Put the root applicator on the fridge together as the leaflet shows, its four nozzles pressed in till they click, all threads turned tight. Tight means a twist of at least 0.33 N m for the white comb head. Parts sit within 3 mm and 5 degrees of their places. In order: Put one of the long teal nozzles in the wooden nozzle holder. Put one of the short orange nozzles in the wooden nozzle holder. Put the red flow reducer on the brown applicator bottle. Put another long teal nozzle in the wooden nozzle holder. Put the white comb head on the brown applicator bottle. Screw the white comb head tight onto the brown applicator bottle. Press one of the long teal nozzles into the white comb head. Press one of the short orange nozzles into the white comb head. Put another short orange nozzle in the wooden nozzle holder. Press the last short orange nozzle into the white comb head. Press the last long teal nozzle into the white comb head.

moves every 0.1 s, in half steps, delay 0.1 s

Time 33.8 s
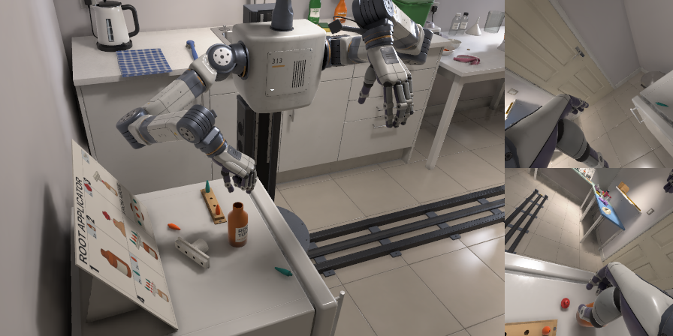C536 R495670462500600500600500498017t515524624i515570625m507543574r491540566l479539560e420655512 L572605456500600500465500594096t515512623i521394624m504394625r487393622l472396602e614593535

R502540502500460500500
R500540502500460500500
R500540500500460500500
R500538500500460500500
R500538500500464500500
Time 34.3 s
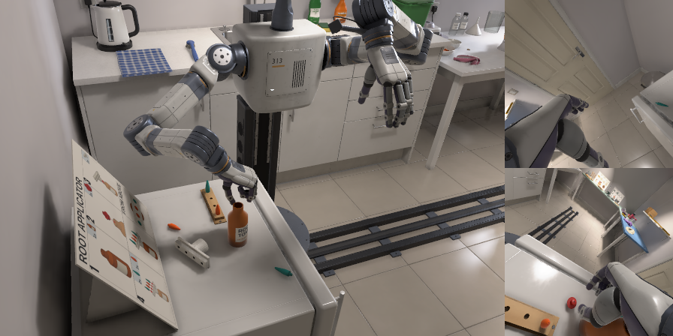C536 R496680463501600500595499532017t515524624i515570625m507543574r491540566l479539560e426659510 L572605456500600500465500594096t515512623i521394624m504394625r487393622l472396602e614593535

R500538500500470502500
R500538500500478502500
R500536500500488500500
R500534500500494500500
R500528500
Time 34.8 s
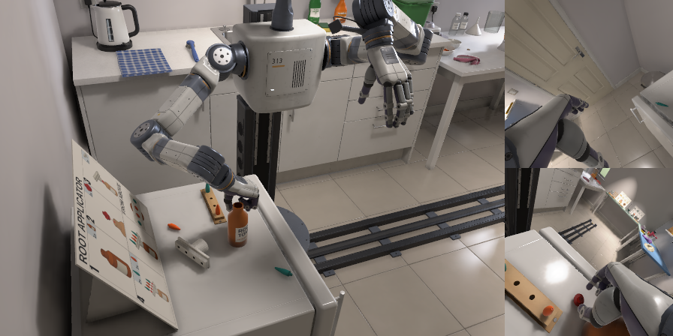C536 R496689463500600500587500550017t515524624i515570625m507543574r491540566l479539560e429662509 L572605456500600500465500594096t515512623i521394624m504394625r487393622l472396602e614593535

R500520500
R500512500
hold
R500500500
hold
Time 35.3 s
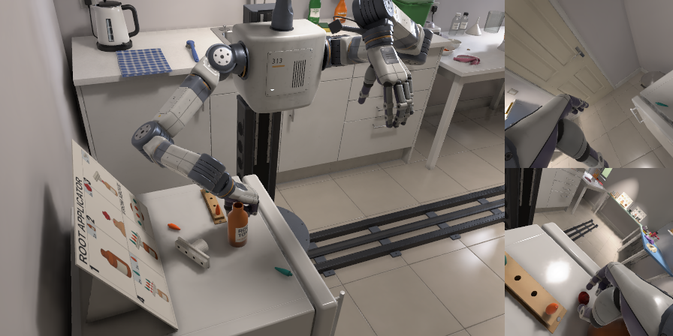C536 R496693463500600500586500551017t515524624i515570625m507543574r491540566l479539560e429663509 L572605456500600500465500594096t515512623i521394624m504394625r487393622l472396602e614593535

hold
Rt500504500i500497500
hold
Ri500497500
Rt500503500i500497500
Ri500497500
Rt500503500i500497500
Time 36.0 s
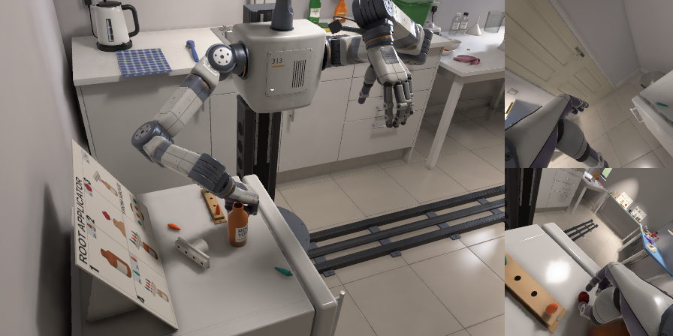C536 R496693463500600500586500550010t515529624i515566625m507543574r491540566l479539560e429663509 L572605456500600500465500594096t515512623i521394624m504394625r487393622l472396602e614593535

Rt500503500i500497500
Ri500497500
Rt500503500i500496500
Ri500496500
Rt499503500i500496500
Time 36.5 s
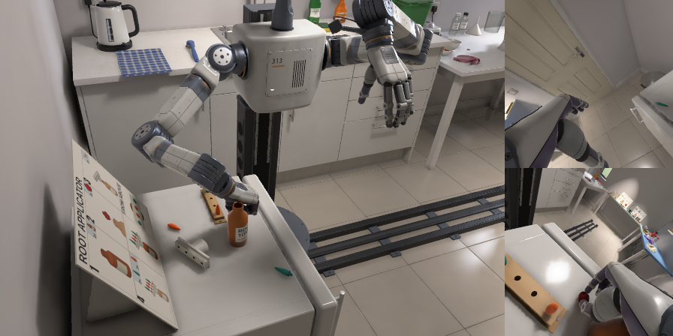C536 R496693463500600500586500550003t515533624i516561625m507543574r491540566l479539560e429663509 L572605456500600500465500594096t515512623i521394624m504394625r487393622l472396602e614593535

Rt500503500i501496500
Rt500499500i500499500
Rt501505499i501494498m500500499l500500499
Rt501511496i502488495m500500497r500500497l500500497
Rt502517494i503484494
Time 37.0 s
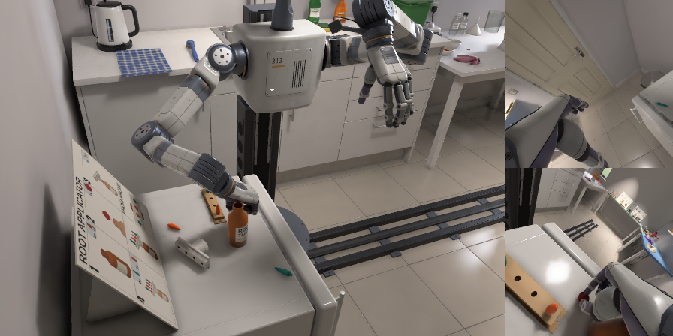C536 R496693463500600500586500550001t515534624i516557625m507544573r491540565l479539558e429663509 L572605456500600500465500594096t515512623i521394624m504394625r487393622l472396602e614593535

R500498500m500500497r500500497l501500497
R500494500m500500497r499500497l501501498
R500484500m500500497l501501498
R500470500500502500500m500500497r500500497l500500498
R500452500500508500500
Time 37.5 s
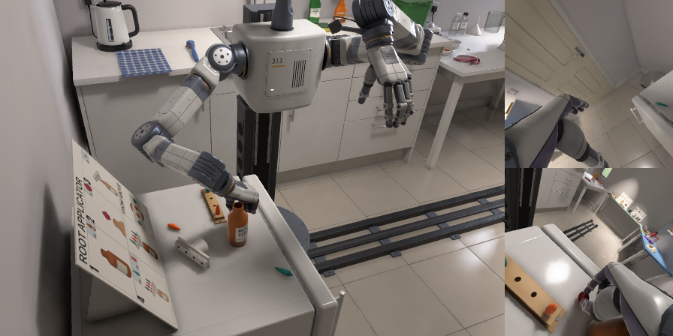C536 R496690463500600500586500550000t515535624i517557625m507544568r490540561l479540555e429662509 L572605456500600500465500594096t515512623i521394624m504394625r487393622l472396602e614593535

R500434500500514500500m500500497r500501497l500500498
R499416494500518500500
R499402484500524500500m500500497r500501498l500501498
R497396470500528500500
R498398456500530500500t503516494m500501498r500501499l500501499
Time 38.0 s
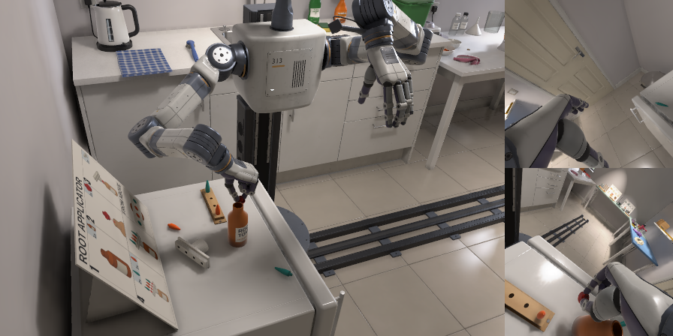C536 R496669460500600500594500535000t515535624i517557625m507544564r490541557l479540552e429655505 L572605456500600500465500594096t515512623i521394624m504394625r487393622l472396602e614593535

R497412446500530500500
R497436442500530500500
R495470444500526500500r499501499l500501499
R496504454500520500500
R497524468500514500500
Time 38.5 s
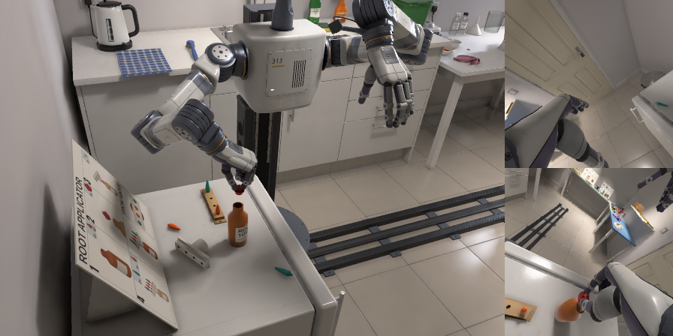C536 R495656447500600501599500512001t515535624i517557625m507545563r490542556l478542551e434649499 L572605456500600500465500594096t515512623i521394624m504394625r487393622l472396602e614593535

R498528482
R499520494
Rt504516495r500501500
hold
hold
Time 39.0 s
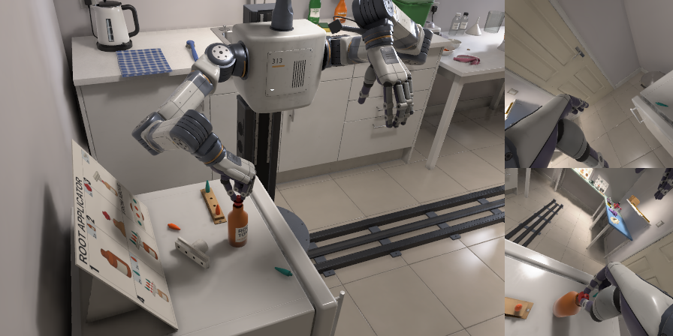C536 R495660445500600500600500509001t516535624i517557625m507545563r490543556l478542551e434650499 L572605456500600500466500594096t515512623i521394624m504394625r487393622l472396602e614593535

hold
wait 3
R500502500500500502500
R500506498502500504500
R502508498
R502510498502500502500
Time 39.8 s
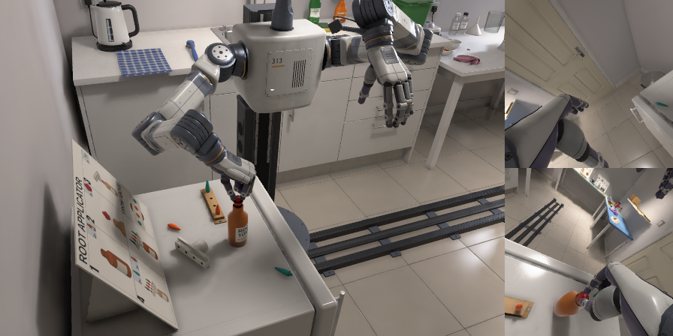C536 R494661445499600501600501509001t516535624i517557625m507545563r490543556l478542551e434650499 L572605456500600500465500594096t515512623i521394624m504394625r487393622l472396602e614593535

R500510500
R500512500
R500510500
R500508500
R500506500
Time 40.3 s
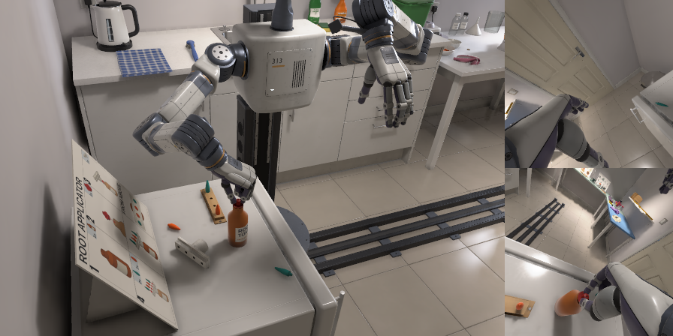C536 R495664445498600502600502509001t516535624i517557625m507545563r490543556l478542551e434651499 L572605456500600500465500594096t515512623i521394624m504394625r487393622l472396602e614593535

hold
hold
hold
hold
R500502500t501508497i500492497
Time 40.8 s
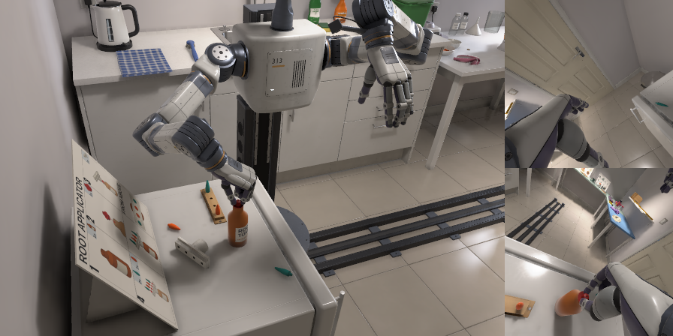C536 R495664445498600502600502509001t516535624i517557625m507545563r490543556l478542551e434651500 L572605456500600500465500594096t515512623i521394624m504394625r487393622l472396602e614593535

Rt500501500i500499500
Rt500498500i500502500
R500502500t500496500i500504500
R500502500t500492500i500508500m500500502r500499502l500499501
R500498500i499508500m500499505r500500504l501498505
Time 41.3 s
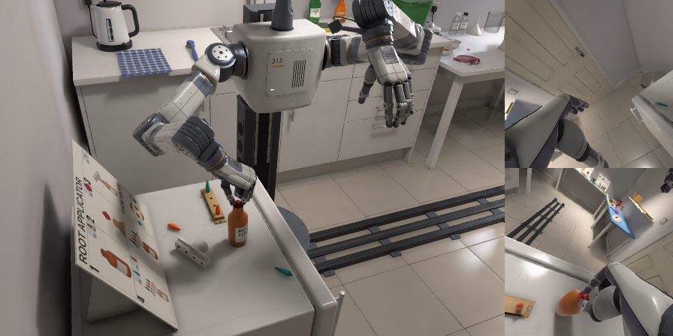C536 R495664445498600502600502509005t516532624i517560625m507545563r490543556l478542551e434651500 L572605456500600500465500594096t515512623i521394624m504394625r487393622l472396602e614593535

R500486500t499496500m500500506r500499504l500499504
R500474500i499502500m500500506l501498504
R500462500m499500506r500497504l500499504
R500460500i499500500m499500502r500498504l501499504
R500474500m500500502r500499504
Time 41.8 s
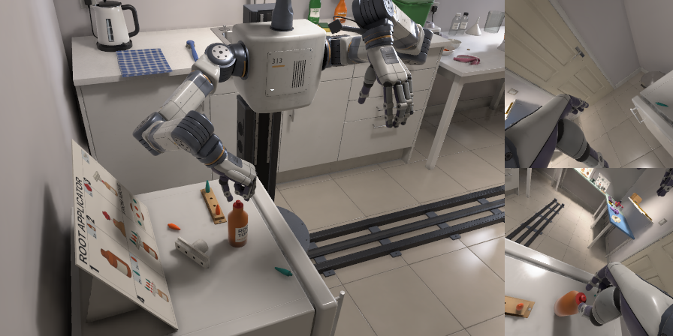C536 R494659445498600502600502509014t515527624i516568625m506544572r490540562l478539557e435648498 L572605456500600500465500594096t515512623i521394624m504394625r487393622l472396602e614593535

Rm500500502l501500502
R500500500m500500502r500500502
Rm500500501
hold
R504500498498500500500t500498500i500502500
R507500493496496498500
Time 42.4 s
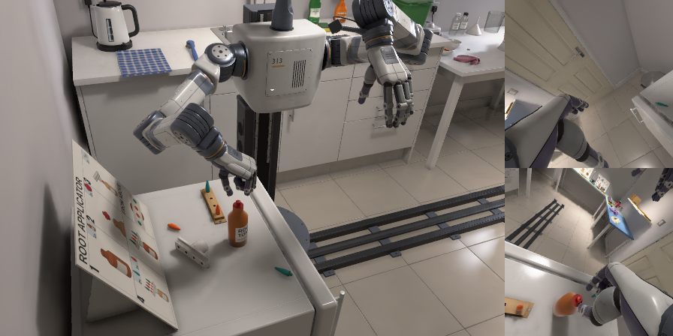C536 R495657444498600501600502509015t515526624i515568625m506544574r490540566l479539560e435648498 L572605456500600500466500594096t515512623i521394624m504394625r487393622l472396602e614593535

R517502486491490495500i500501500
R526504478485484491500
R533510471479478488500
R535518467477474486500
R535528467474472484500
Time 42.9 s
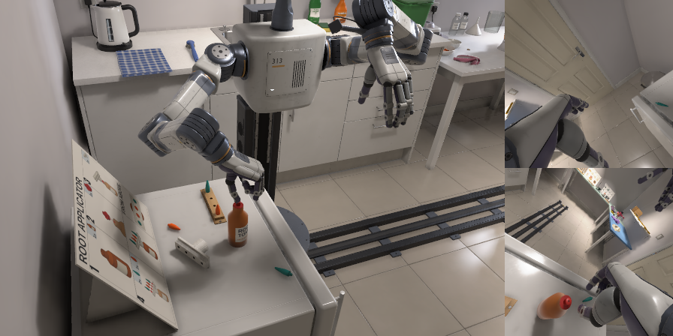C536 R501659438507599488597496524017t515525624i515569625m506544574r490540566l479539560e440649496 L572605456500600500465500594096t515512623i521394624m504394625r487393622l472396602e614593535

R533536469474474484500
R531540471474474484500
R530542473475474486500
R529542471475472486500
R529544471475472486500
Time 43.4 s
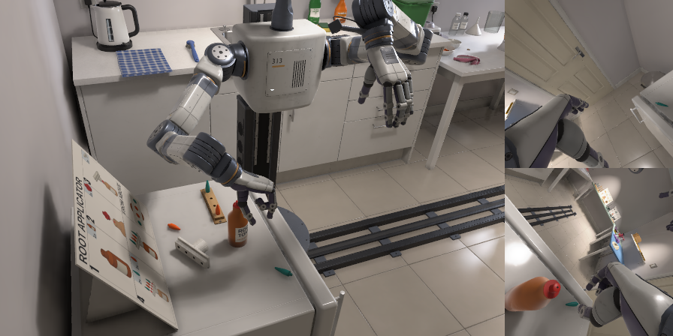C536 R510668430524593471588492547017t515525624i515569625m506544574r490540566l479539560e446655495 L572605456500600500465500594096t515512623i521394624m504394625r487393622l472396602e614593535

R529544471474472484500
R528548475474474484500
R524550476474474484500
R522554478474472484500
R520554478474472484500
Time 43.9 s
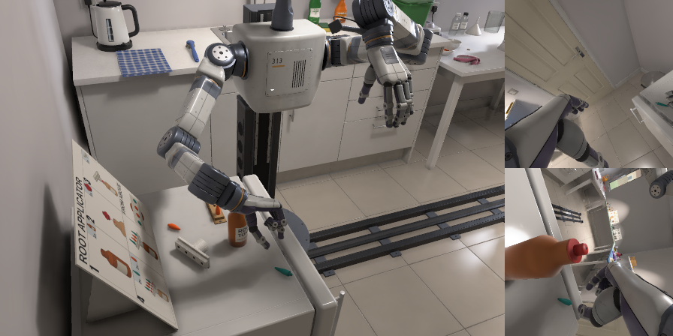C536 R517679423544581460573494568017t515525624i515569625m506544574r490540566l479539560e452660495 L572605456500600500465500594096t515512623i521394624m504394625r487393622l472396602e614593535

R520554480475474486500
R518552482479478488500
R517546484483482492500
R515542487489488495500
R513534489
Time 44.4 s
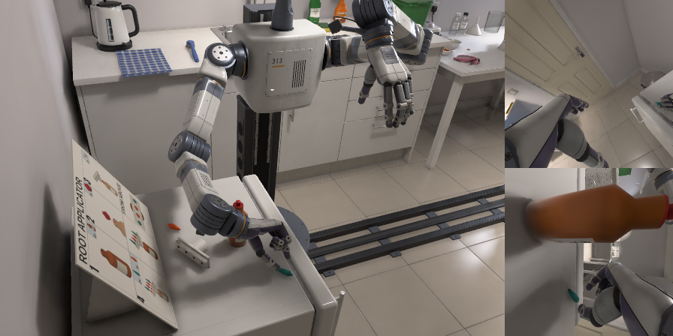C536 R522691419558569457560499580017t515525624i515569625m506544574r490540566l479539560e460661494 L572605456500600500465500594096t515512623i521394624m504394625r487393622l472396602e614593535

R509528491
R508522495498500500500
R504516498
hold
hold
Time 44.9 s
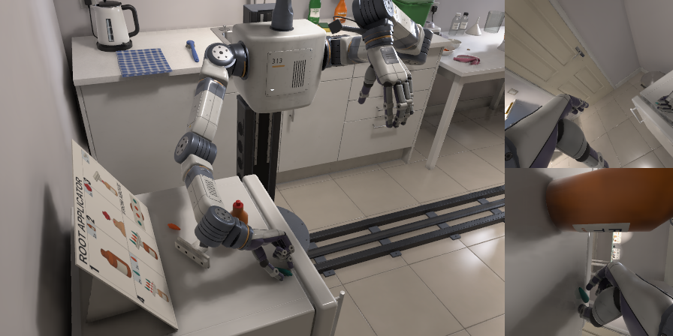C536 R524696418559569457559500581017t515525624i515569625m506544574r490540566l479539560e463662494 L572605456500600500465500594096t515512623i521394624m504394625r487393622l472396602e614593535

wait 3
Rt500505500i500495500
hold
Rt500505500i500495500
Rt500504500i500495500
Rt500504500i500495500
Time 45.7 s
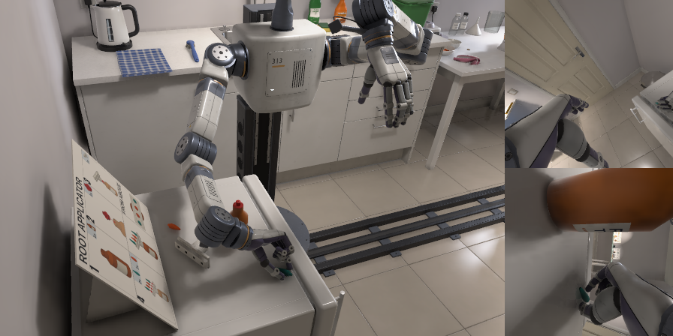C536 R524696418559569457559500581009t515530624i515564626m506544574r490540566l479539560e463662494 L572605456500600500465500594096t515512623i521394624m504394625r487393622l472396602e614593535

Ri501494500
Rt500504500i501494500
Rt500504500
Rt500503499i500496498
Rt501507498i501492497m500500498r500500498l500500498
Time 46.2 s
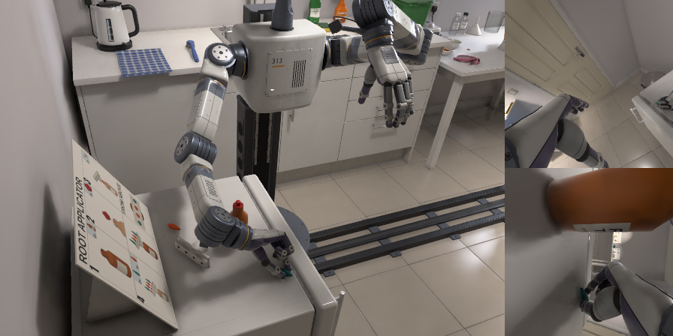C536 R524696418559569457559500581003t515533625i516559626m506544574r490540566l479539560e463662494 L572605456500600500465500594096t515512623i521394624m504394625r487393622l472396602e614593535

Rt501511496i502488495m500500497r500500497
Ri502490496m500500497r500500497l501500497
R500498500t501512496i502489496m500500497r500500497
R498494500m500500497r500500497l501501497
R496484502m500500497r500500497
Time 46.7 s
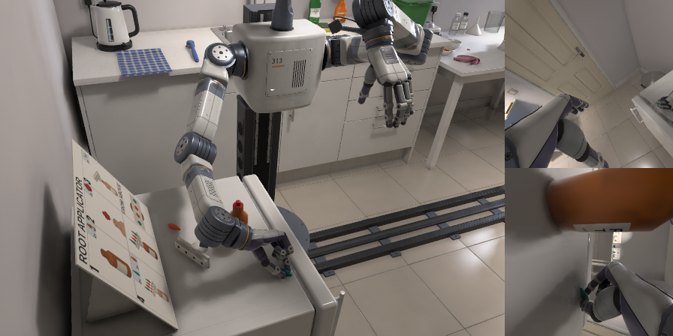C536 R524696418559569457559500581002t515534624i516557625m506544570r490540562l479539557e463662494 L572605456500600500465500594096t515512623i521394624m504394625r487393622l472396602e614593535

R493476507502502500500
R489466511508506497500t501511497m500500497r500501497l500500498e472498505
R485458513514510497500
R485448515520516494500
R486446517525520492500m500500497r500501498l500501498
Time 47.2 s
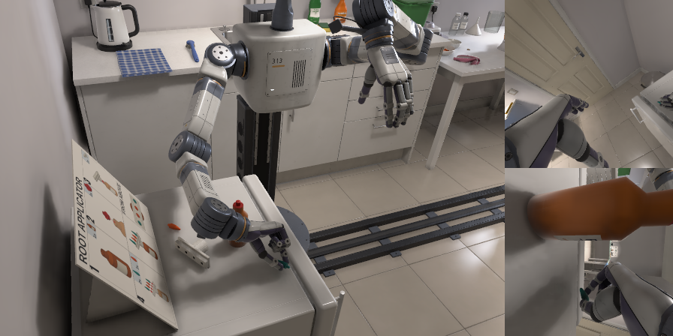C536 R521688420557571458563495577002t515534624i516557625m507544566r490541558l479540553e456661495 L572605456500600500466500594096t515512623i521394624m504394625r487393622l472396602e614593535

R484444520529524491500
R484442520531524491500
R482442520531526491500m500501499r499501499l500501499
R484442520529526491500
R484442520529524491500
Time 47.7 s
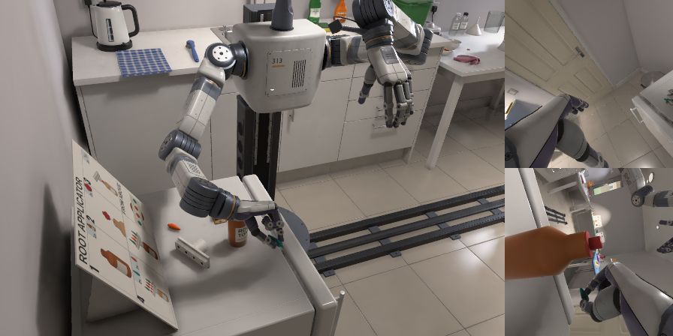C536 R517674425554576465576472558002t515534624i516558625m507545563r490542556l478541551e448663498 L572605456500600500466500594096t515512623i521394624m504394625r487393622l472396602e614593535

R484442520529524491500
R482444520531524491500
R484444520531526491500
R482446520531526491500e463494513
R482448522529524491500
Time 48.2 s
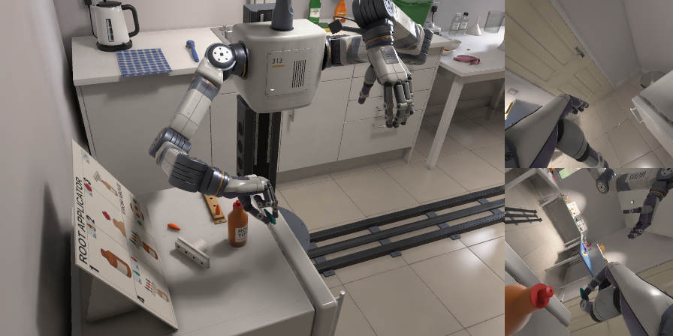C536 R513660430553581474584455531002t515534624i516558625m507545563r490542556l478542551e441662502 L572605456500600500466500594096t515512623i521394624m504394625r487393622l472396602e614593535

R476456526529524491500
R471468533529526491500
R465482539531526491500
R462490544531524489500
R462494546531524491500
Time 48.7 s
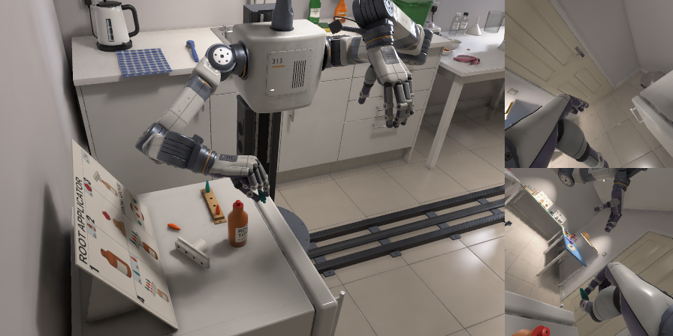C536 R506652439554582483583445499002t515534624i516558625m507545563r490542556l478542551e428663510 L572605456500600500466500594096t515512623i521394624m504394625r487393622l472396602e614593535

R460496548529524491500
R460496548531526491500
R458496548531526491500
R460496546531524491500t502512497r500501500
R460496548529524491500e440476568
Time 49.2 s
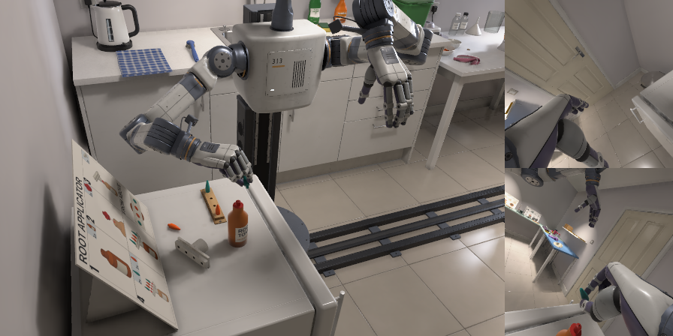C536 R496650451558581492575443467002t515534624i516558625m507545563r490542556l478542551e413662525 L572605456500600500466500594096t515512623i521394624m504394625r487393622l472396602e614593535

R460500546529524491500
R462502544530524493500
R467514539532524493500
R473528533531524491500
R474544528531524491500
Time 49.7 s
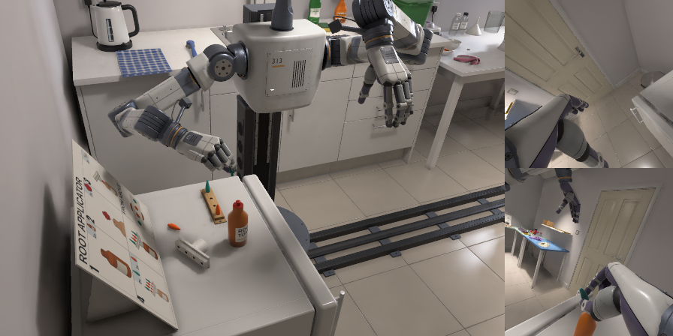C536 R487651462563578500561451438002t516534624i516558625m507545563r490543556l478542551e404660541 L572605456500600500466500594096t515512623i521394624m504394625r487393622l472396602e614593535

R478552522529524491500
R480556522532526493500
R482556522532526493500
R480558522532524493500
R480560522529524491500
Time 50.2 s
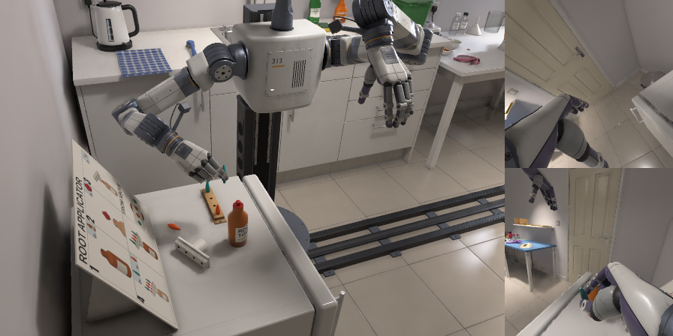C536 R482664468569572505541467415002t516534624i516558625m507545563r490543556l478542551e403666555 L572605456500600500466500594096t515512623i521394624m504394625r487393622l472396602e614593535

R480558522529524491500
R482558522530526493500
R482556522530524493500e496500549
R482556522530524493500
R484554520528522493500
